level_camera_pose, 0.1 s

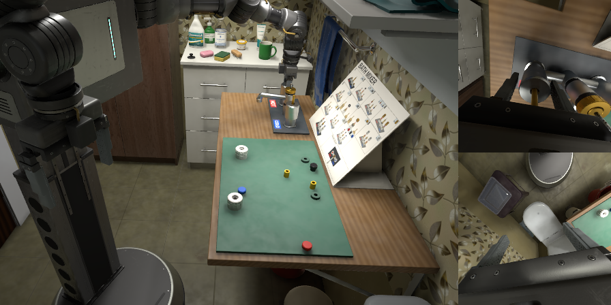R -229 351 416, 0 100 0, 44 0 90, 110. L 269 601 1332, 0 100 0, -2 0 -100, 63. Base. Camera 1561, 2 58 82, 100 -4 0
R443588354500600500544500590110 L567650583500600500498500400063 B500500500

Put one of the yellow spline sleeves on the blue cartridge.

L567648583
